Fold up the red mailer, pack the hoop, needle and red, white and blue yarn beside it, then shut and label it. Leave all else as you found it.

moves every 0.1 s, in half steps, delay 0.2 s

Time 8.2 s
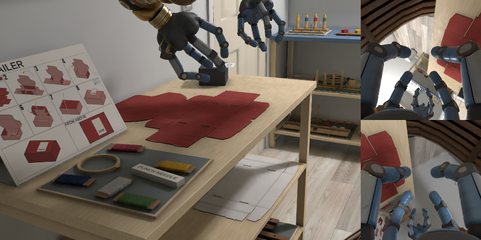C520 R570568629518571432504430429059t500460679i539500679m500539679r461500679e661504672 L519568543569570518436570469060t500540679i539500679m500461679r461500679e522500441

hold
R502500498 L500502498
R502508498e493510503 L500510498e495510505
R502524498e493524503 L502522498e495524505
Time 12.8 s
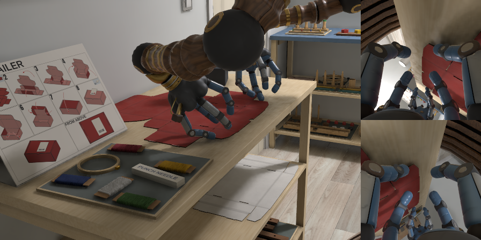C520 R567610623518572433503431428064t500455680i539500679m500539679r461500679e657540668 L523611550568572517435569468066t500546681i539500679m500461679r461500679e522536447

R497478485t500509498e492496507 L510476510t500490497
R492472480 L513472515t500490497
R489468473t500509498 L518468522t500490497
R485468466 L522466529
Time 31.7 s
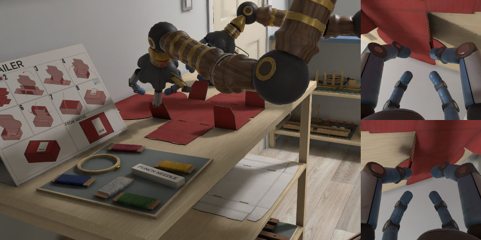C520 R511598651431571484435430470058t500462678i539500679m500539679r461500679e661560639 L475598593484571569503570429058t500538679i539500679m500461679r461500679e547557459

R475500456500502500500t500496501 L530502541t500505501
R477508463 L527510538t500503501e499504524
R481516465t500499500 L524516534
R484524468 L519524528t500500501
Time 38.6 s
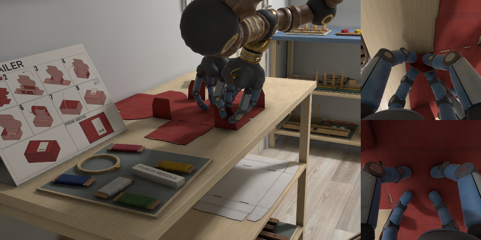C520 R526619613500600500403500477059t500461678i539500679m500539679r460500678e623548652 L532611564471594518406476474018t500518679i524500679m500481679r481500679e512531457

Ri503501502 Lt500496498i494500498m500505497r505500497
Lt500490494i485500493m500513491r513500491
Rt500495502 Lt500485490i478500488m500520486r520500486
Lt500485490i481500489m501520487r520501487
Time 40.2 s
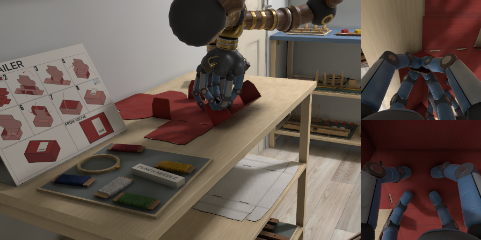C520 R526619613500600500403500477059t500461679i539500679m500540679r461500679e622548652 L523605570489599506403491476003t500511677i512501672m499489677r489499677e506527465

L462506525476500460500m500518489r517505489
L463510523476500460500
Rt500494502 L467512520476500460500
L472514519479500465500t499486491i494497497m500517489r518506489
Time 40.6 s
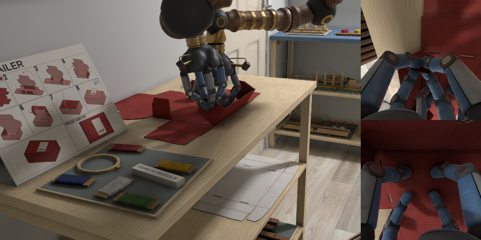C520 R526619613500600500403500477059t500461679i539500679m500540679r461500679e622548652 L516606574521597487405517475003t500511677i511501672m499489677r489499677e502525480

Rt500493502 L479512514485500476500
Rm500505502 L489506506494500491500
hold
Ri504500502
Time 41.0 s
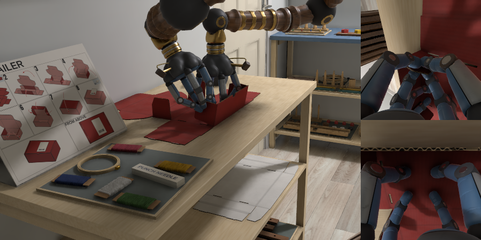C520 R526619613500600500403500477059t500460679i539500679m500539679r461500679e622548652 L512608577546584472412538471003t500511677i512501672m499489677r489499677e502524499

hold
Rr495501502 Lt499486491i494496497r518507488
L495498503t499493496i497498499m500509495r509504495
Ri505500502r495501503 L493496503t500501500i499500500m500501500r501500500
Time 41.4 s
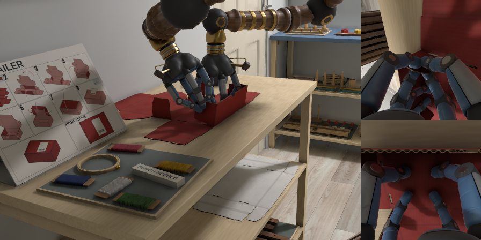C520 R526619613500600500403500477060t500460679i540500679m500540679r461500679e623548652 L512608577547583471413539471003t500511677i511501672m499489677r489499677e502524499

Rt500494503 L484476509i501500500m500499500r499500500
L467446520t500501499i502500499m500499499r499500499
L446432532501500504500t500501499i502500499m500499499r498501499e473450531
Rm499505502r494500502 L427440544505500507500t500507500i507500502m500495500r494500500e474444546
Rt500494502 L408456556508500512500t500513501i516499504m500488501r488501501e480446557
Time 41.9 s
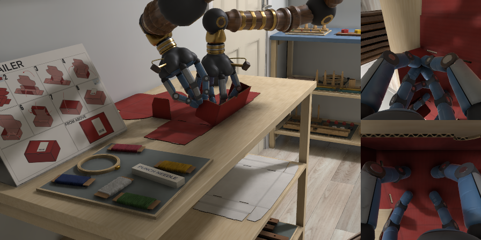C520 R526619613500600500403500477060t500460679i540500679m500540679r461500679e622548652 L508602580547584472413539471007t500513678i513501673m500486677r487499678e500521501

L397478562510500519500t500512501i516499505m500488501r488501501e486450567
L395492562512500521500t500508501i511499504m500491501r491501501e494458566
Rr493500502 L405502556512500521500m500495501r495500501e502466560
Ri505499502 L433516539509500516500i500500502r498500501
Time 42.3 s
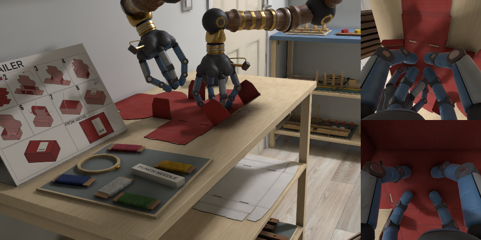C520 R526619613500600500403500477060t500460679i540500679m500540679r461500679e622548652 L488592592539589476410533473028t500524678i526500676m500477677r477500678e495509512

L470538516506500509500i498500501
L498552500503500507500i497500500
L510554492i498500500
L514552491
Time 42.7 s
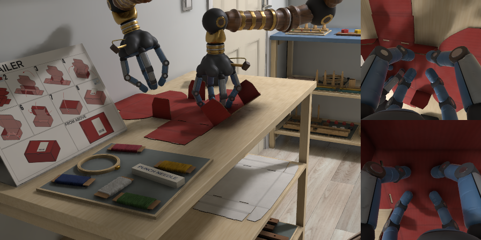C520 R526619613500600500403500477060t500460679i540500679m500540679r461500679e622548652 L473596601531593482407526474035t500528679i530500679m500473678r472500679e497505523

Rr493500502 L514552491
Rt500495501 L512540492
L507516495
Rr493500502
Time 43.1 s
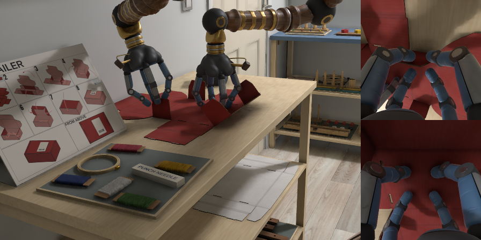C520 R526619613500600500403500477060t500460679i540500679m500540679r461500679e622548652 L475608599529594482406524475036t500528679i528500679m500473678r472500679e500511523

hold
Rt500496502
Rm499506503r493500503 L500500500
Lt500497500i497500500m500502500r503500500
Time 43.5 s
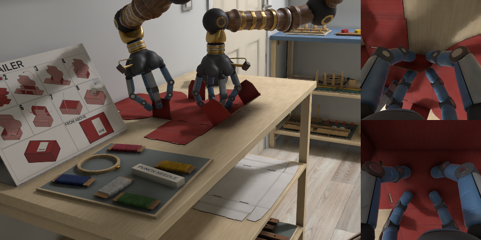C520 R526619613500600500403500477060t500460678i540500679m500540679r460500679e623548652 L476610599529594482406524474036t500528679i528500679m500473678r472500679e500512522

Rt500496502 Lt500495500i495500500m500504500r505500500
Li495500500r505500500
Lt500495500i495500500m500504500r505500500
Rr492500502 Lt500495500i495500500m500504500r505500500
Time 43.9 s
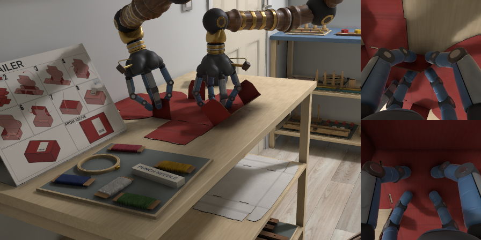C520 R526619613500600500403500477060t500460679i540500679m500540679r460500679e623548652 L475610599529594482406524474030t500524679i525500679m500475678r475500679e500512523

Rt500497501 Lt500495500i495500500m500504500r505500500
Rm498506502 Lt500495500i494500500m500504500r506500500
Ri505498502 Lt500495500i494500500m500504500r506500500
Lt500495500i494500499m500504500r506500499
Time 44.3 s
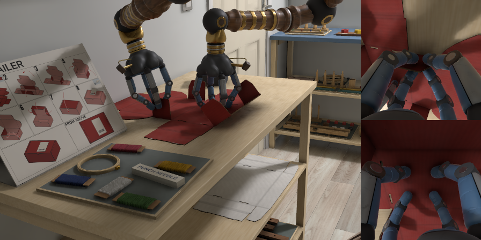C520 R526619613500600500403500477060t500460679i540500679m500540679r460500679e623548652 L475610599529594482406524474019t500518679i519500679m500479679r481500679e500512523

Rt500497502 Lt500496500i495500499m500505500
Rr494500503 Lt500499499m500505500r501500499
Li499500500m500505500
Rt500497502 Lt500493496i490500494m500508495r511501494
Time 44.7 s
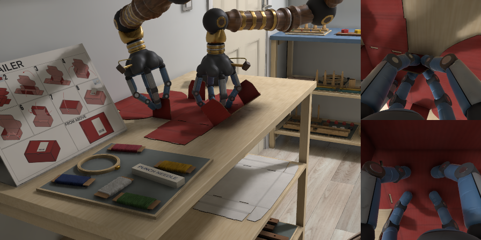C520 R526619613500600500403500477060t500460679i540500679m500540679r459500679e623548652 L475610599529594482406524474010t500513679i514500679m500484679r485499679e500512523

Lt500486493i480500488m500517489r521501488
Lt500480488i472499481m501525482r529501481
Rt500497501
Lt500483489i475500483m501523484r526502483
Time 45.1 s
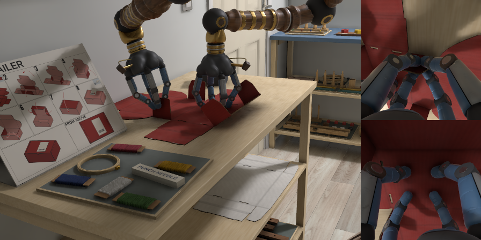C520 R526619613500600500403500477060t500460679i540500679m500540679r460500679e622548652 L476611599529594482406524474004t500511678i512500678m499488678r488499678e500512523

Rt500498501 L505494497t500484490i476500484m501521485r524502484
Rr495500502 L509488496i477500484
Rt500498501 L516484493502500500500t500485491m501520486r523502485e490494481
L523480488502500502500i477500485
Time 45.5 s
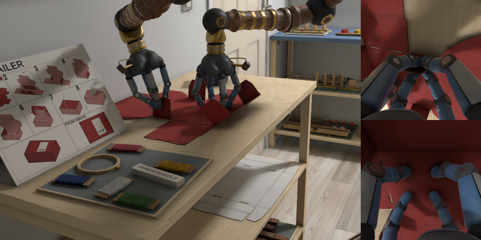C520 R526619613500600500403500477060t500460679i540500679m500540679r460500679e623548652 L476610598529594482406524474003t500511678i511500678m499488677r488499678e500512522

L528478483503500505500
L532478482505500507500i478499485m502519487
Rt500498500r495499502 L535482481509500514500t500485491i479499486r522502486
Ri504499502 L535486479515502524500m502518488
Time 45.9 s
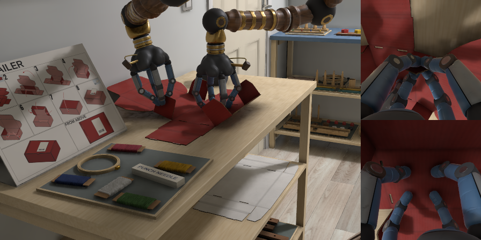C520 R526619613500600500403500477060t500460679i540500679m501540679r460500679e623548652 L479607596525595484405521475003t500511678i511501678m499488677r488499678e497512513

Rm497506502 L539490478520502531500
L541494478523500536500t500486492i480499487m503517489r521503487
Rt500500501i503501502m497506502 L541500478525500538500e512522415
Rm497506502 L543508478526502540500r520503487
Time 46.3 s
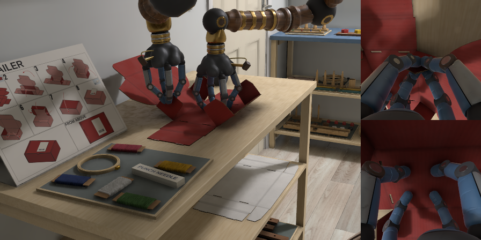C520 R526619613500600500403500477061t500459679i541498679m501540679r461500679e623548652 L486605592502600498403501476003t500511678i510501678m498488677r488499678e496516494

Ri502502502r494499502 L543514480526502542500i481499487m503516490
L541518480524500540500
Ri502502502m497505502 L537524481523500537500t500487492i482499488m504515490r519503488
L534526485521502535500
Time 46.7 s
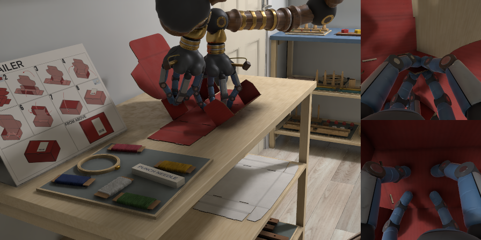C520 R526619613500600500403500476061t500460679i541499679m500541679r460501679e623548652 L491605588473595516406478475003t500511678i510501678m498488677r488499678e501522475

L529528488518502530500m502516489r520501488
Ri501502501m497504501 L522528490515500524500
Rt500499500i501503501r494498502 L515524495509500516500t500486491i481499487m502518488r521501487
Rt500499500 L509520498504500509500i480499486r522501486
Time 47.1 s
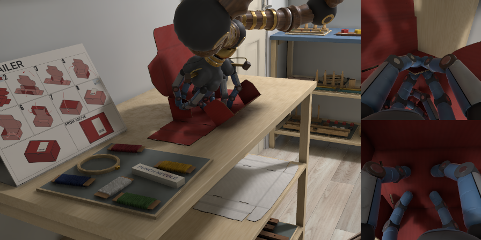C520 R526619613500600499403500476061t500460679i541499679m500541679r460501679e623548652 L497607585447578533416456468003t500511678i510501677m498488677r488499678e509530464

Rt500499500 L504520499
Rt500500501m497503501 L502522500500502500500t500484491i478499485m502521486r524501485
Lt500483490i476499484m502522485r525501483
Ri500504501 Lt500483489i476500483m502523484r526501482
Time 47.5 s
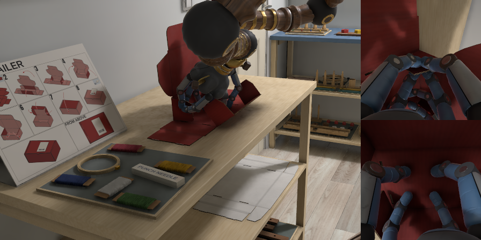C520 R526619613500600499403500476062t500460679i541499679m500541679r460501679e622548652 L499609584441572536419451466003t500511677i510501677m498488677r488499677e513533462

Rm498502501 L495516503r525501483
Rr494497502 Lt500484490i477500484m502522485
Rm498501502
R500516502t500503500i498503501m499499501r498498502 Lt500483489i476500483m502523484r526501482
R502488502t500508500i492501500m500493500r507499501
R502452502502500500500t500513500i487500500m500487500r512500500
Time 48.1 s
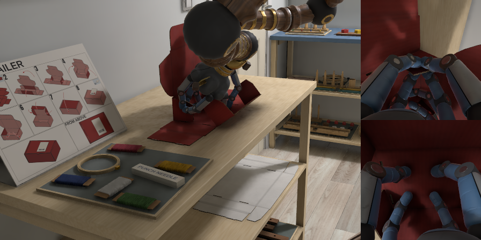C520 R526619613500600500403500476062t500460679i541499679m499541679r460500679e622547652 L500610584441572537420451466003t500510677i510500677m498488677r489499677e513533462

R502416500500496500500t500513499i486499499m501486499r515501498
R505398497t500513499i486499499m501487499r515501499
R514400503495494503500t500513499i486500499m501487499r513500499e502478529
R523414509490492508500t500505500i489500500m500488500r512500500e526484530
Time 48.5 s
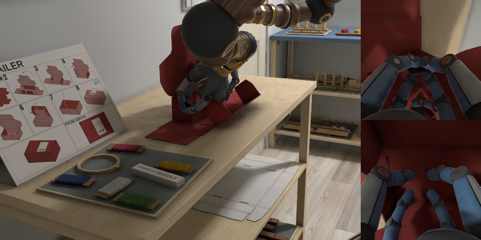C520 R526609613500600500403500475039t500472679i530500680m499531679r469500679e622546654 L499610585441572537419451466003t500510677i510500677m498488677r489499677e513534462

R528442514480490516500t500504500i494500500m500495500r506500500e561504521
R526468512471488522500t500503501i497500500m500495500r504500500e589520506
R524478513466486526500t500510495i486500492m500487492r513500492e597510514
R526482514466486526500t500501500i499500500m500498500r502500500e597488533
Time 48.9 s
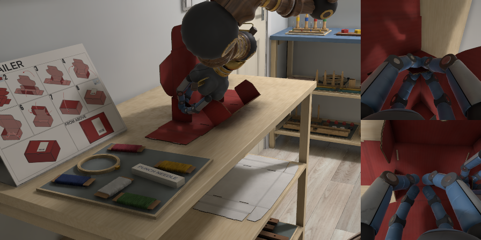C520 R530591614493599492405490470016t500482679i516500679m500518679r483500679e629544660 L499610585441572537419451466003t500510677i510500677m498488677r489499677e513533462

R530486514466486528500m500501501e600474541
R532488515464486527500t500498502e602468538
R532486515461486529500e599464533
R534488511456484534500e599484506
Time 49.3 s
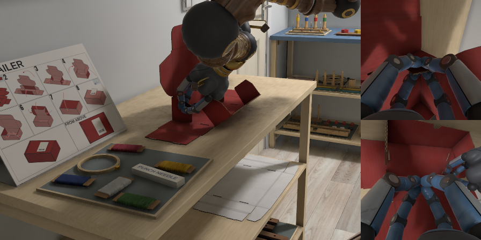C520 R534587616477592469412467466008t500486678i512500678m500513677r487500678e651543665 L499610585441572537419451466003t500510677i510501677m498488677r489499677e513533462

R537492508449482538500
R537494491445484539500
R537496471444488541500
R530504443445492539500e534564395
